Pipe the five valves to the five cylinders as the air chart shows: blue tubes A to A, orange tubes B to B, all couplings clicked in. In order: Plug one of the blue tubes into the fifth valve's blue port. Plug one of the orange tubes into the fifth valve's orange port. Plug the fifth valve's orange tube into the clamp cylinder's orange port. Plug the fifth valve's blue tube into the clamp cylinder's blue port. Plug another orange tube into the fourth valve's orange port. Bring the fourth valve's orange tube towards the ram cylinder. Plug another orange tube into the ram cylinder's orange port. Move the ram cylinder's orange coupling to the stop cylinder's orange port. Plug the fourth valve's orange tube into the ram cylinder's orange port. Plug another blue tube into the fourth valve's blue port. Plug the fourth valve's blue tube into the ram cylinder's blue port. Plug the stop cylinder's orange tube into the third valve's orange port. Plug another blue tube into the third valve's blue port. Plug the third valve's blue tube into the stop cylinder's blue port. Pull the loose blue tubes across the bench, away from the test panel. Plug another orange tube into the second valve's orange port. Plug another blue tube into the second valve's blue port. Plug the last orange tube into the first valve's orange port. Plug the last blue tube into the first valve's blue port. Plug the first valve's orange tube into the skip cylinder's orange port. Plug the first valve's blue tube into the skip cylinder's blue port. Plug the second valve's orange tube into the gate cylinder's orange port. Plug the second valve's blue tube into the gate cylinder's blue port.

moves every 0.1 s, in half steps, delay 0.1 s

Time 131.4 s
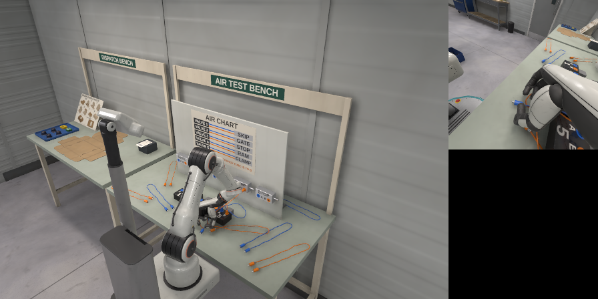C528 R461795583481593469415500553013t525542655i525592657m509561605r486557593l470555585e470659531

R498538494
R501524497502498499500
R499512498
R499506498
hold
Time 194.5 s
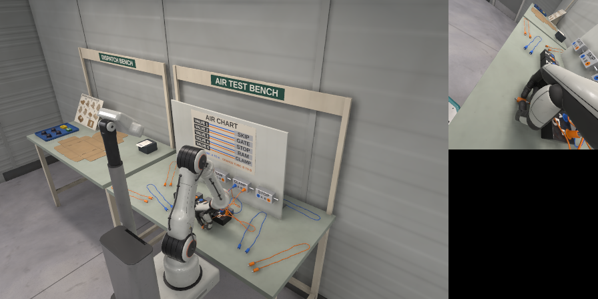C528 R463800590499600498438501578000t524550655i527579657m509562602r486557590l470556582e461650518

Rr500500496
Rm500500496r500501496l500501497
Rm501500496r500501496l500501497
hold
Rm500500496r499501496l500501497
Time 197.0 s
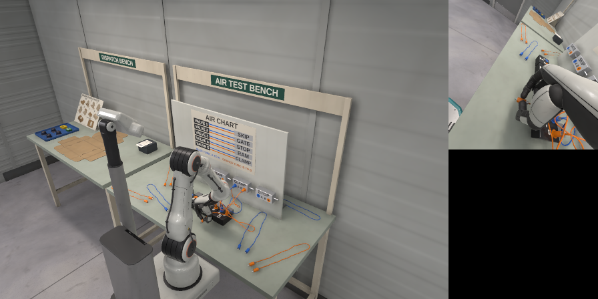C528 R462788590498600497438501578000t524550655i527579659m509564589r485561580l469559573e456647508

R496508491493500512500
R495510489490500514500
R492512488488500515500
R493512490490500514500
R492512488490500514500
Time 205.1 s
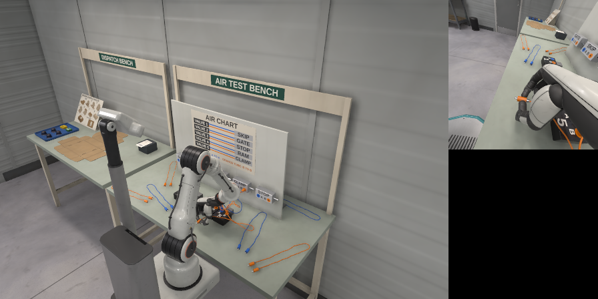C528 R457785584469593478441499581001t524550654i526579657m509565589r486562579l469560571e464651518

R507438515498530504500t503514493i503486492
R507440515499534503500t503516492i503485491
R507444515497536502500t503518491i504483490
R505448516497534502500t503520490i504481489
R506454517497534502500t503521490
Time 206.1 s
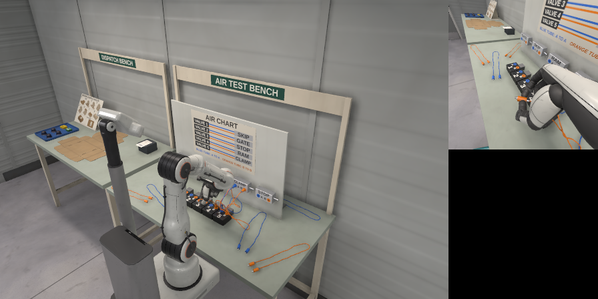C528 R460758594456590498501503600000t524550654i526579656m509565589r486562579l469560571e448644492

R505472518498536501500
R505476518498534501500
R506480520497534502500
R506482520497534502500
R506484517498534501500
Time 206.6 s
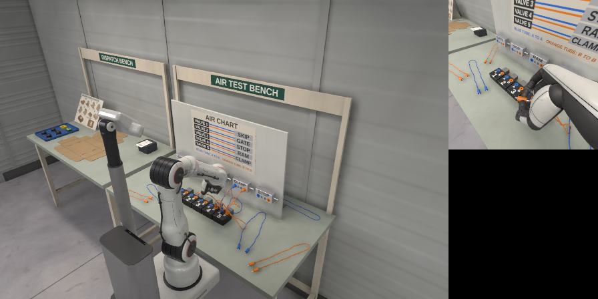C528 R462752601455589510534507594000t524550654i526579656m509565589r486562579l469560571e442643483

R505486516498532501500
R505488516497528499500
R504492517497526499500
R504494514500522500500
R503494512500520500500
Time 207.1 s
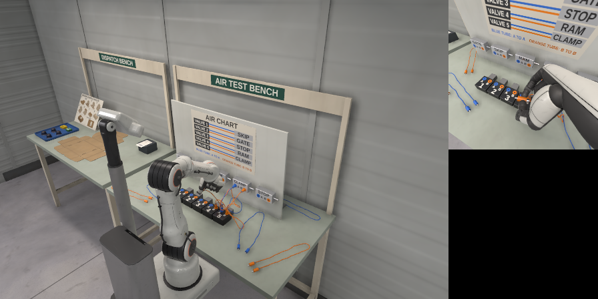C528 R463749605457588519557510582000t524550654i526579656m509565589r486562579l469560571e441644479

R503494512498520501500
R505496511498520501500
R504498509498518501500
R504498509498518501500
R502496511500518500500
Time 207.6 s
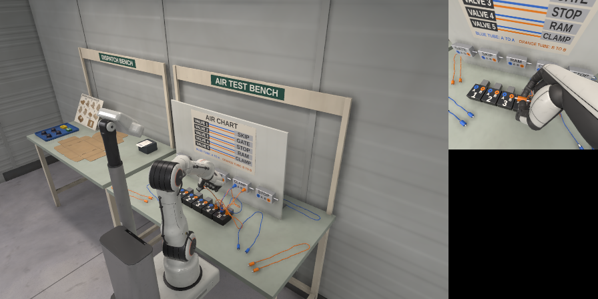C528 R464748609460588526572512569000t524550654i526579656m509565589r486562579l469560571e442644478

R504498509498520501500
R502498511498520501500
R503498512498520501500
R504500514498522501500
R505500516498526501500
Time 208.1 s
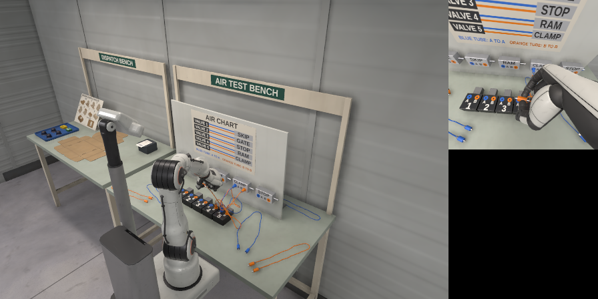C528 R465748613465588532583514554000t524550654i526579656m509565589r486562579l469560571e443644480

R505500518498530501500
R505502518497532502500
R506502520497536502500
R507504522497538502500
R505504523497536502500
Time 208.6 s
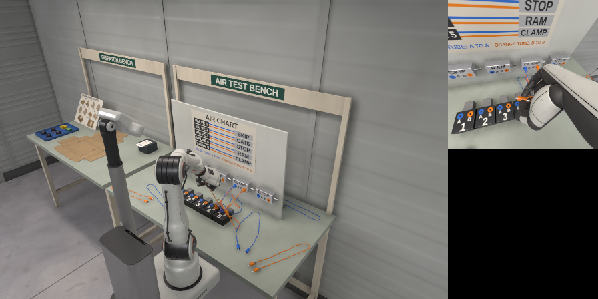C528 R467749619474588539595516527000t524550654i526579656m509565589r486562579l469560571e445643487

R505506523497536502500
R504506521497536502500
R504508521497536502500
R504508521497536502500
R504510521497536502500
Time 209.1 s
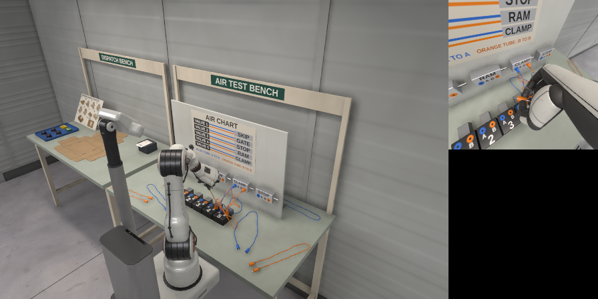C528 R469751625486589543598519492000t524550654i526579656m509565589r486562579l469560571e445644501

R503512519497534502500
R505512518497534502500
R506514520497536502500
R504516521498534501500
R504518521498534501500
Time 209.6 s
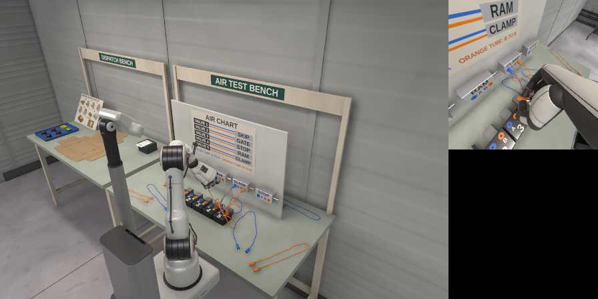C528 R471754631499590543589520460000t524550654i526579656m509565589r486562579l469560571e443649517

R508520519498534504500
R509526521498534504500
R510534522497534502500
R510540522498528501500
R511542521499522503500
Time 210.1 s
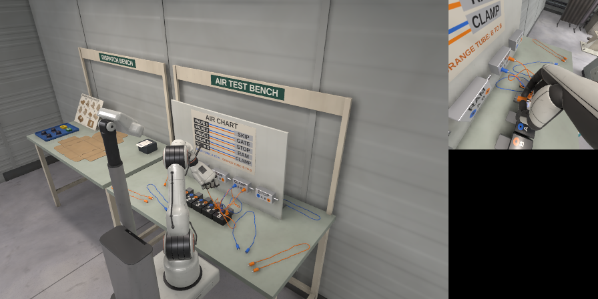C528 R473762638511592539571520433000t524550654i526579656m509565589r486562579l469560571e443657535

R511538514499514503500
R509532511500506500500
R508520505502502499500
R504508502t504519490i503482490
R502500499t504515493i503486493m500500499
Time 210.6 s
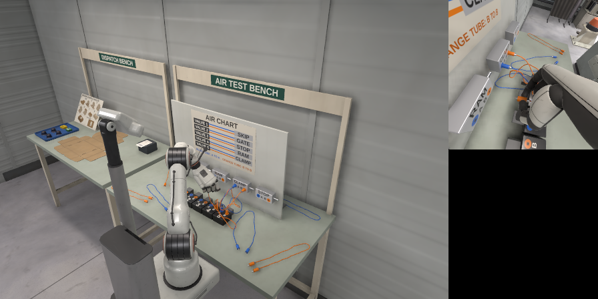C528 R476771642514592537564520426000t524550654i526579656m509565589r486562579l469560571e443665545

R501498497t503510495i500490495m500500498r500501499l500500499
Rt503510495i496492495m500500499r500500499
Ri499491495l501500500
Rm500500501r499500500
hold
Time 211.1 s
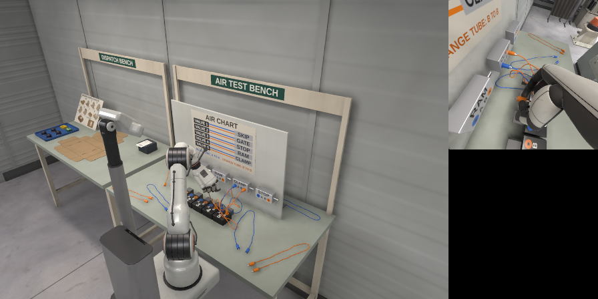C528 R476771642514592537564521426001t524550654i526579657m509565587r486562578l468560571e443665545

hold
hold
hold
hold
R510496508
R520496520499500503500
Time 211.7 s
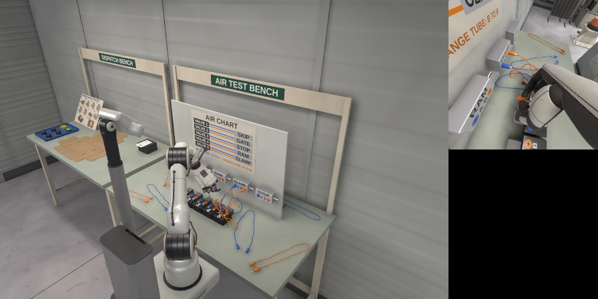C528 R476771642514592537564521426001t525550654i526579657m509565588r485562578l469560571e443665545

R531496533
R536496541
R534496538
R528496529t503512495i502489495r500500501l500499501
R519496519t503514493i503487493
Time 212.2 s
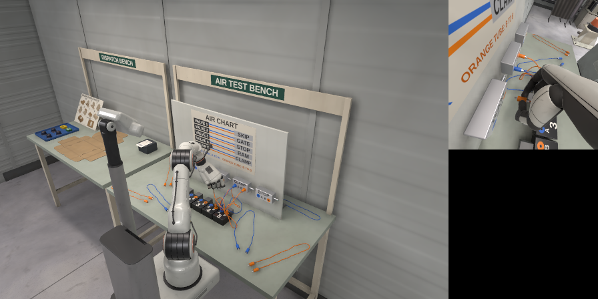C528 R483771651512592536564521426001t525550654i526579657m509565588r485562578l469560571e447671552

R513498513t503514494i502488494
R510498508t502510496i501491496r500500499l501500500
R508498505
R506496506
R504498507i502491495
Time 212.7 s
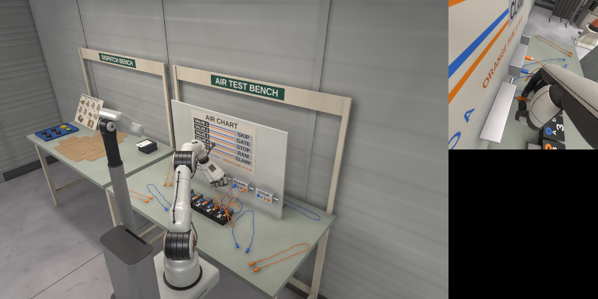C528 R487771655512592537564521426001t525550654i526580657m509565588r485561579l468559572e448674555

R504498507t503511495i502490494
R505496508t503513494i502488493
Rt504515493i503485492
R506498506t503516493i503483492
Rt504518491i504481490
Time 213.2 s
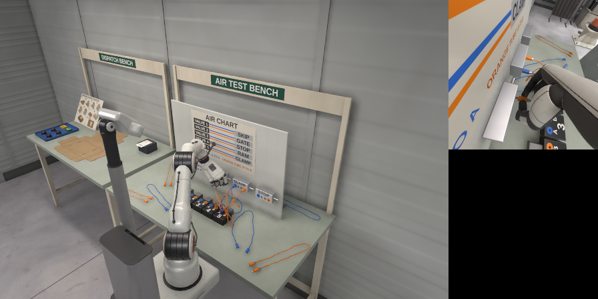C528 R487770656513592537564521426000t524551653i526580656m509565588r485561579l468559572e448675555

Rt504520491i504480489
hold
Rt503519491i504479488
hold
hold
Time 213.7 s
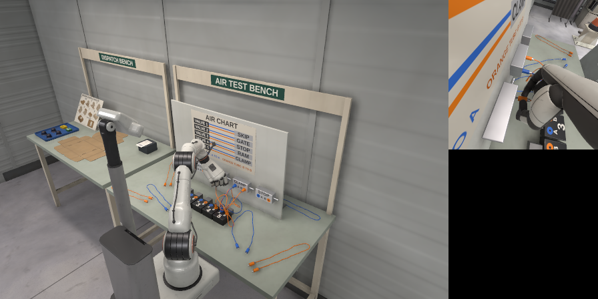C528 R487770656513592537564521426000t524552653i527580656m509565588r485561579l468559572e448675555

hold
hold
hold
hold
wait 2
R507498510
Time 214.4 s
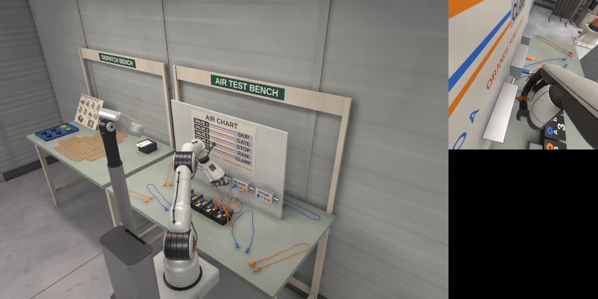C528 R487770656513592537564521426000t523552653i527580656m509565588r485561579l468559572e448675555

R507498515
R508498516
R509500518
R510500520
R512500518
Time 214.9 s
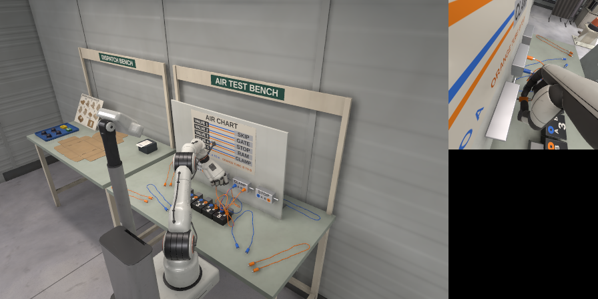C528 R487770657513592537564521426000t520552653i528580656m509565588r485561579l468559572e448677557

R512500518
R509500518
R509500521
hold
hold
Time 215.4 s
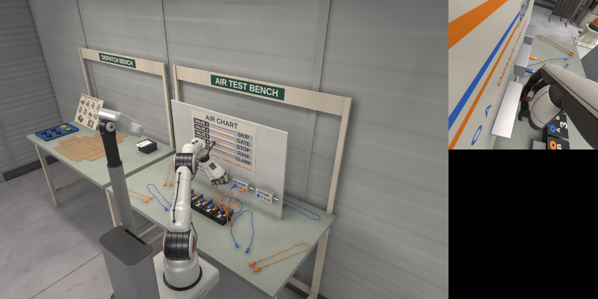C528 R488770659513592537564521426000t519552653i528581657m509565588r485561579l468559572e449679558

hold
hold
hold
hold
hold
